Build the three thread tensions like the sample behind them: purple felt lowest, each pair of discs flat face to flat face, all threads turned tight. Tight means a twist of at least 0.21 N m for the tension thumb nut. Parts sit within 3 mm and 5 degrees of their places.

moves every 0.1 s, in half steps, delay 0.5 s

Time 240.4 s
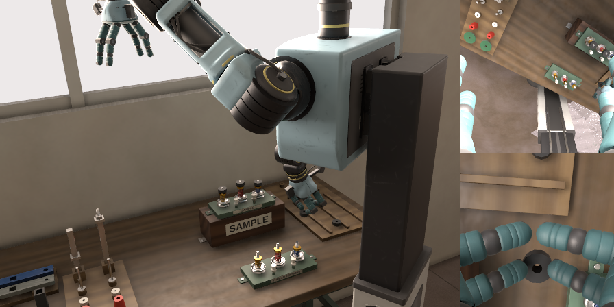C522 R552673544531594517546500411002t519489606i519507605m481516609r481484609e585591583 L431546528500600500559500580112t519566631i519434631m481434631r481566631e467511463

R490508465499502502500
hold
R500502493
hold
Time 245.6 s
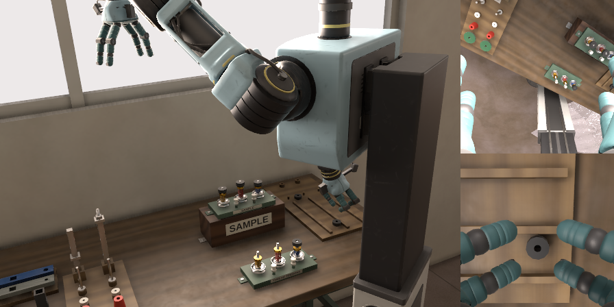C522 R581680559532594514540500408026t519479609i519521609m481521609r481479609e607576585 L431546528500600500559500580112t519566631i519434631m481434631r481566631e467511463

hold
R498500496
hold
hold
R501498496
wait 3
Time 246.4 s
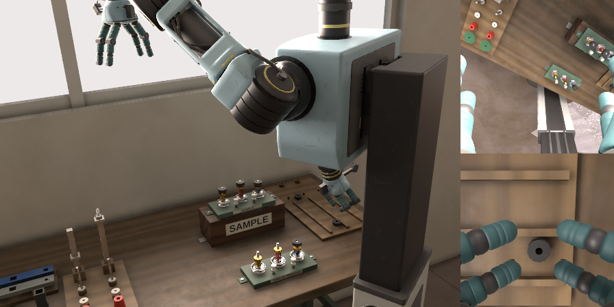C522 R581680560532594514540500408026t519479609i519521609m481521609r481479609e608576585 L431546528500600500559500580112t519566631i519434631m481434631r481566631e467511463

R501514498500498500500
R501530498500496500500
R501546498500494500500
R501554498502492501500
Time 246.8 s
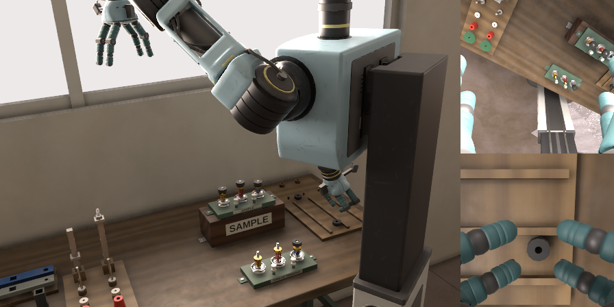C522 R581680559532594514540500408026t519479609i519521609m481521609r481479609e607576585 L431546528500600500559500580112t519566631i519434631m481434631r481566631e467511463

R501550498
R501540498
R499526497500500500500
R501512496500502500500t500506500i500494500m500494500r500506500
R501504496500504500500t500502499i500498499m500499499r500502499
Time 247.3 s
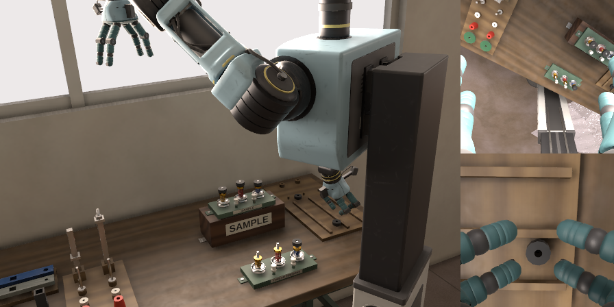C522 R581684559532594514542500409026t519479609i519521609m481521609r481479609e606579585 L431546528500600500559500580112t519566631i519434631m481434631r481566631e467511463

R502500497500504500500t500503499i500496498m500496498r500504498
R501500498500504500500t500505500i500495500m500495500r500505500
R501500498500504500500t500504501m500496501
R501498498500506500500t500504501m500496501r500504501
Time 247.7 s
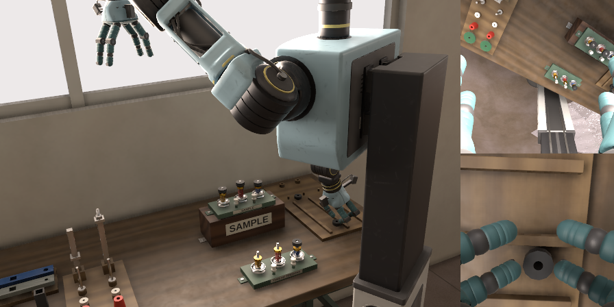C522 R581691560531594516544500410026t519479609i519521609m481521609r481479609e603583584 L431546528500600500559500580112t519566631i519434631m481434631r481566631e467511463

Rt500504500i500496500m500501500r500499500
R501490498t500501499i500499499m500498498r500502498
R501478498t500502498i500497498m500495497r500505497
R499458497t500504497i500494496m500491495r500509495
